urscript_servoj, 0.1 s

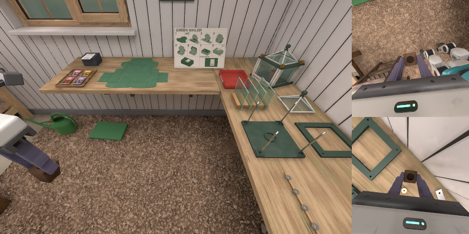R joints 97 93 -113 63 -90 61 24, 333 -779 87, 17 -23 -96, -80 -60 0, 43. L joints 130 83 -114 134 104 -98 40, 301 329 233, 0 0 -100, -18 -98 0, 43. Torso joints 390. Base. Head 0 46. Camera 151 0 560, 69 0 -72, 0 -100 0
servoj([1.6938, 1.6284, -1.9680, 1.0938, -1.5697, 1.0627, 0.4209]) # right
rq_move(169) # right
servoj([2.2703, 1.4470, -1.9900, 2.3359, 1.8191, -1.7150, 0.7043]) # left
rq_move(169) # left
set_torso([0.390])
set_base([0.000, 0.000, 0.0000])
set_head([-0.0012, 0.8025])

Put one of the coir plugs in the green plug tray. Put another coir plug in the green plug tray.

servoj([1.7601, 1.6862, -1.8029, 1.1852, -1.6834, 1.2723, 0.4244]) # right
rq_move(179) # right
rq_move(179) # left
set_base([0.000, 0.000, 0.0001])
